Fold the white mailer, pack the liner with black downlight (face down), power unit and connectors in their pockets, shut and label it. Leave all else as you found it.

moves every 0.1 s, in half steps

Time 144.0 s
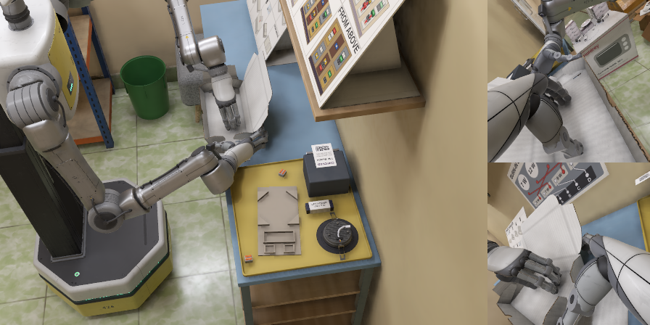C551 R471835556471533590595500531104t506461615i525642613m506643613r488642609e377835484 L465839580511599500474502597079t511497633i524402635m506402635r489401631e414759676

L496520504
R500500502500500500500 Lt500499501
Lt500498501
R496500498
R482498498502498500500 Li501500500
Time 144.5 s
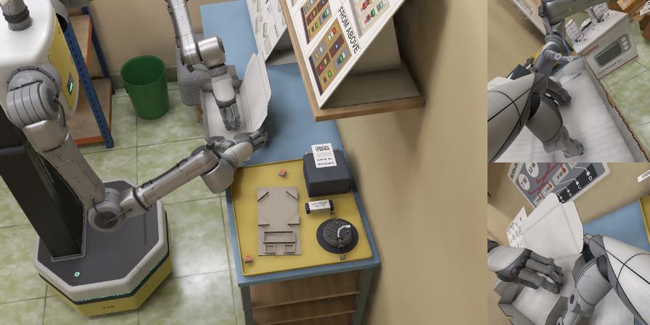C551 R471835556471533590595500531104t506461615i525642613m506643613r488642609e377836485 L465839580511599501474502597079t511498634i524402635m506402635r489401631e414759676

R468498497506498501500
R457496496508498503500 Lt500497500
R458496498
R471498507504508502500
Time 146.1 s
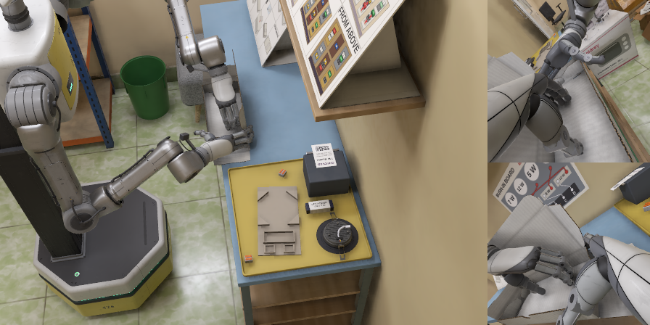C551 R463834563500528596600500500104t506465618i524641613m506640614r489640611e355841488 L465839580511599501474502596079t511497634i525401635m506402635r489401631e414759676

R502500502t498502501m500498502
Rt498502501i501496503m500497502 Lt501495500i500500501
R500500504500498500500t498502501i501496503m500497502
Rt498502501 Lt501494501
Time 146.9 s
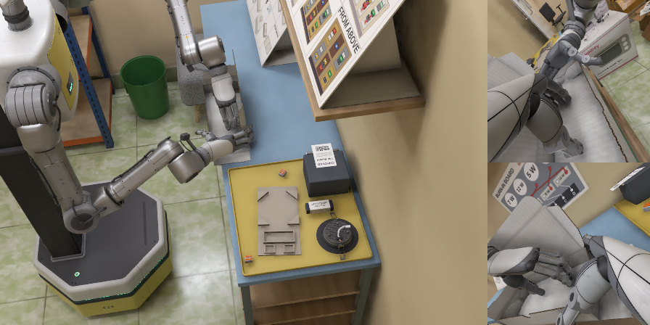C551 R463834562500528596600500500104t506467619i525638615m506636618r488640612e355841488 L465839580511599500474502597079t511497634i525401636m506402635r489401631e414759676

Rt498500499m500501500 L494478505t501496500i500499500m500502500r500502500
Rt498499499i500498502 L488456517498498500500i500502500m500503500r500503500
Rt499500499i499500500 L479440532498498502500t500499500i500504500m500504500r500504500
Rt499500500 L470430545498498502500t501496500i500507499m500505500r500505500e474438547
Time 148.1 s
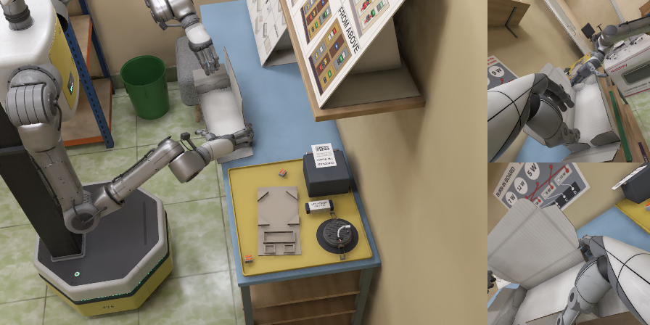C551 R463834563500528596600500500104t506466619i525636617m506637618r488640612e355841488 L447815619523592469455538581040t514476634i525421635m506419635r489419631e368749714

Rt500499499 L468508609461482488500t500498500i500505500m500505500e409472533
Ri500500501 L491534593467496487500t500497500i500505500m500505500r500505500e473480509
L507562574475512490500t500497500i500505500m500505500r500505500e527508491
L515568553483520494500t500494498i500503499m500502499r500505500e553522483
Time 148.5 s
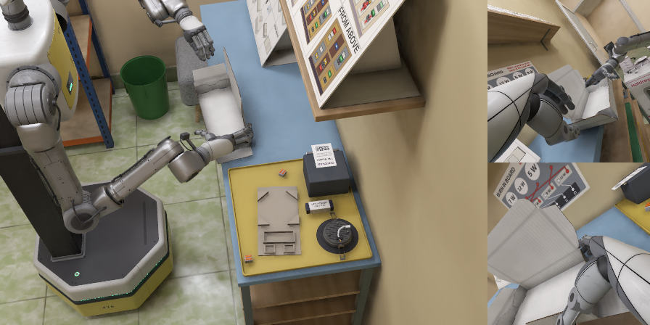C551 R463834563500528596600500500104t506465617i525637617m506637618r488640612e355841488 L444821638532580449457560568029t515472634i525427635m506426635r489425631e359745717

L514560539489518495500t500501500i500501500m500501500r500501500
L506534522494512497500t500499500i500501500m500501500r500501500
L501512506t501490498i499506499m500504499
Lt500501500i500500501m500501500
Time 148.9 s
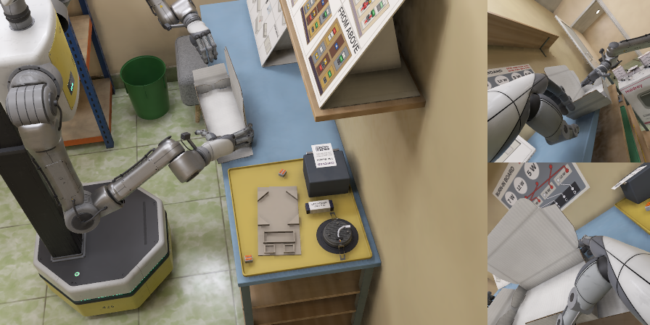C551 R463834563500528596600500500104t506465617i525637618m506637618r488640612e355841488 L446829643529576442465565568022t516468633i524430635m506429635r489428631e365750715

Lt499500500i500501500m500501500
Lt499505502i501497501m500499501
hold
hold
L500498496
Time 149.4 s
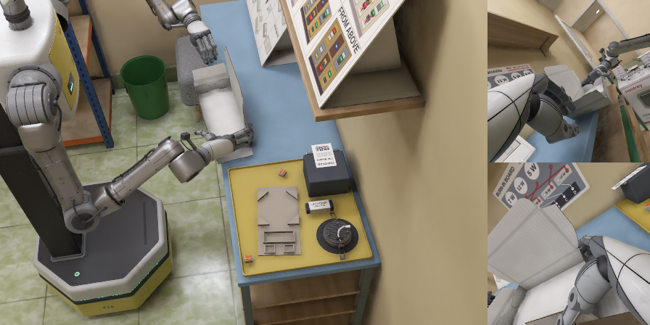C551 R463834563500528596600500500104t506465617i525637618m506637618r488640612e355841488 L446829643529576442465565568025t515470635i525429636m506429635r489428631e365750715

hold
hold
hold
L479508490500492500500
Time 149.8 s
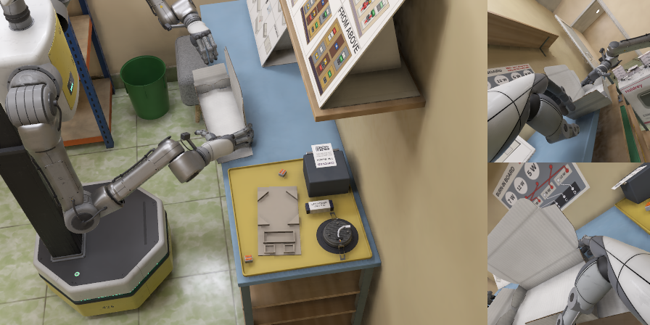C551 R463834563500528596600500500104t506465617i525637618m506637618r488640612e355841488 L446829643530576442465565568025t515470635i525429636m506429636r489428631e366750715

L464516483498488498500t500501500
L470522475498504498500m500499500r500499500
L489522467500524498500m501500500
L512512461498538498500t500502500i500498500m500498500r500498500
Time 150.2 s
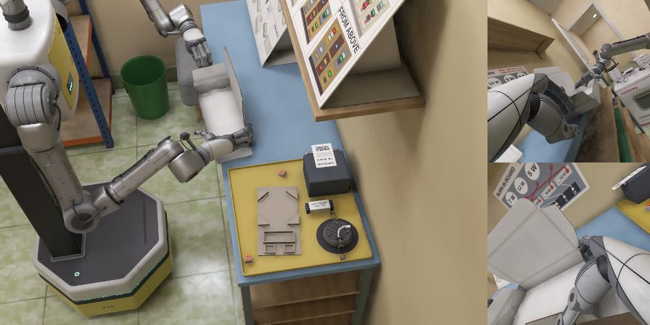C551 R463834563500528596600500500104t506465617i525637618m506637618r488640612e355841488 L441833638529575441468566568026t515470635i525429636m506428636r489427631e365754714

L525498462496542500500
L521480464498528500500
L511468465
L505466465500502500500
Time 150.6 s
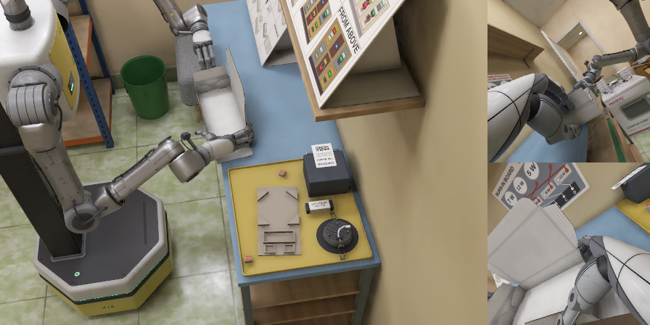C551 R463834563500528596600501500104t506465617i525637618m506637618r488640612e355841488 L445831631517574435482567572029t515472635i525427636m506427635r489426631e377754710

L507474463
L508486461498500500500t500502500i500498500m500498500r500498500e521500488
L506496461496500498500t500500499i500499500m500499500r499500500
L505508465490500497500t500503500i500497500m500496500r500497500
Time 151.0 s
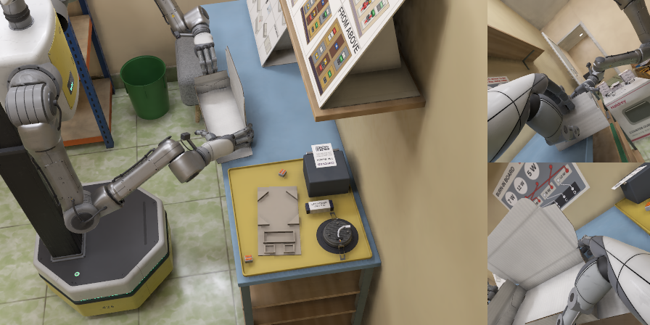C551 R463834563500528596600500500104t506465617i525637618m506637618r488640612e355840488 L447828622517573433483569570030t515473634i525426636m506426635r488425631e380753708

L503518468488500497500r500498500
L503518472504500500500i500497500m500498500
L504512474525500506500t500499500i500499500m500501500r500501500
L504506478539500508500i500501500
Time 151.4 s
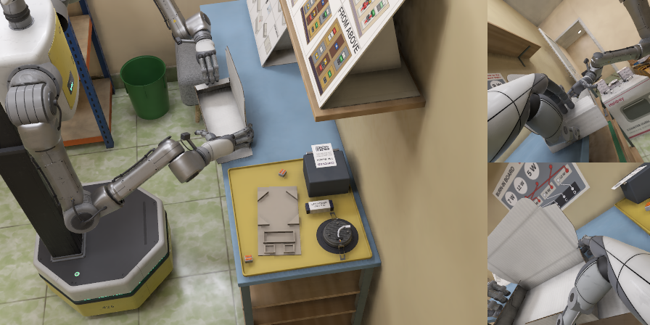C551 R463834563500528596600500500104t506465617i525637617m506637618r488640612e355840488 L449831617515577438481563575034t514474634i525424636m506425635r489424631e383756706

L502504480545500510500t501497500i500502500r500502500
L501504484549500509500m500499501r500504500
L501504486549500511500t501493498i499504499m500501500r500505500
L501508490549500511500t500493498
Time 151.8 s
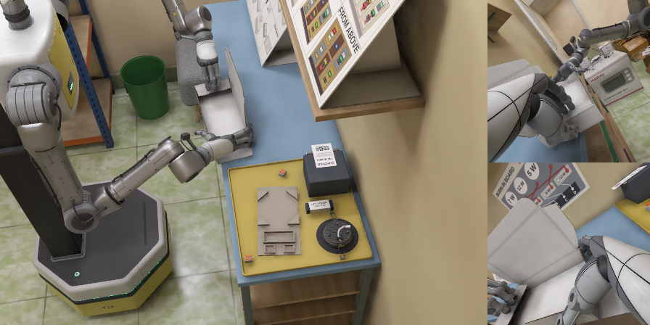C551 R463834563500528596600500500104t506465617i525637617m506637618r488640612e355840488 L449834615507594468477533592026t515469633i524427635m506425635r489428631e391743702

L501512490547500510500t500495498
L501514494543500508500t500498500i500501500r500501500
L500514496535500507500t499498500i500501500m500501500
L498508500520502504500t499498500
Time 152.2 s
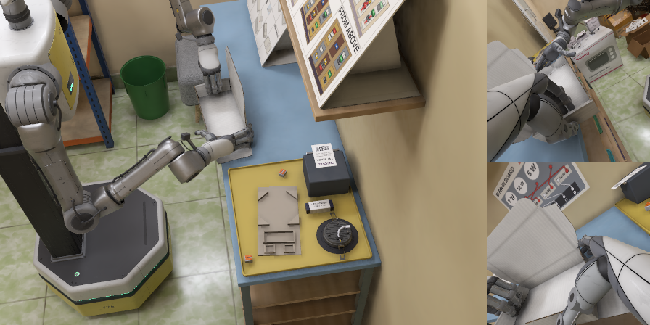C551 R463834563500528596600500500104t506465617i525637618m506637618r488640612e355840488 L449837615501600495476506597021t516465633i524429635m506427635r489429631e403728690

L496502504506504501500t500498500i500502500m500501500r500501500
L497500508500506500500t499498500m500501500
L497500508498506500500t499499500i500503500m500502500
Lt499498500r500501500
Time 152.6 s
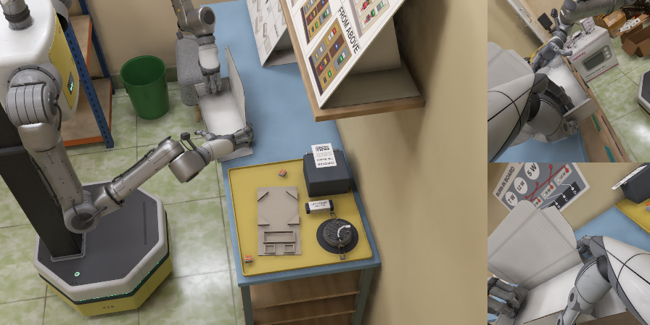C551 R463834563500528596600500500104t506465617i525637618m506637618r488640612e355840488 L449837617501600495479505598019t516464633i524429635m506428635r489430631e404726688

Lt500498500i500503500m500502500
Lt500498500i500503499r500501500
Lt500496499i500504499m500502500
Lt500494499i500505499m500502500r500501500
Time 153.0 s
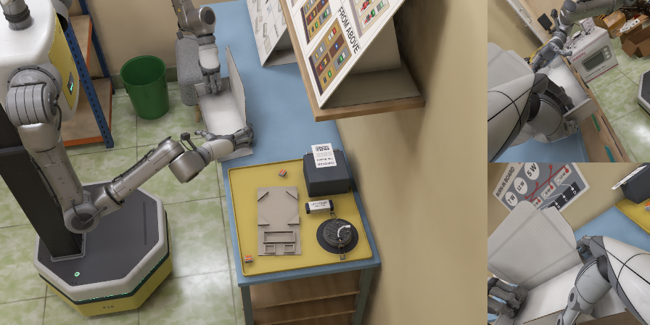C551 R463834563500528596600500500104t506465617i525637618m506637618r488640612e355840488 L449837617501600495479505598017t516463633i525430635m506430635r489431631e404726688

Lt500493498i500505499m500503499r500501500
Lt500492498i499506499r500502500
Lt500491497i499507498m500503499
Lt500491497r500502499
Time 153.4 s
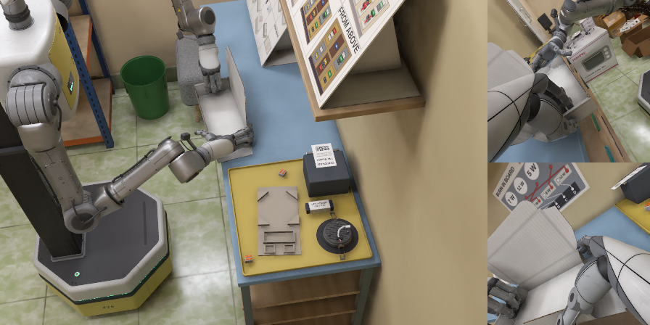C551 R463834563500528596600500500104t506465617i525637618m506637618r488640612e355840488 L449837617501600495479505598013t517461633i524432635m506432634r489433631e404726688

Lt500490497i499507498m500503500r500502499
L498498498t500489497i499508498
Lt500487496m500503499
Lt500490497i500507498
L498498496506500501500t500497499i500502499m500501500
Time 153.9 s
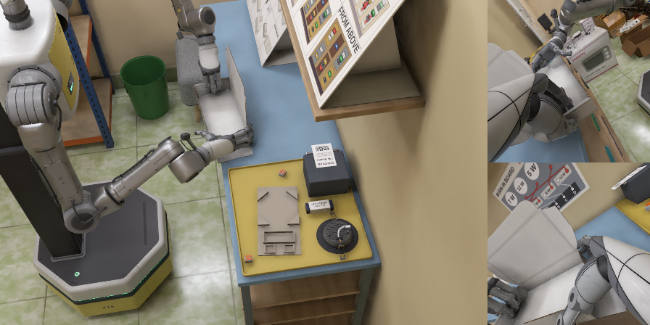C551 R463834563500528596600500500104t506465617i525637618m506637618r488640612e355840488 L449837617501600495479505598012t517461633i524433635m506433634r489434631e404726688

L495498494512498503500t500501500i500499500m500499500r500499500
L497500494516498502500
L498502496516500502500t500501500i500499500m500498500r500498500
L498502496512500501500i500498500m500498500r500498500
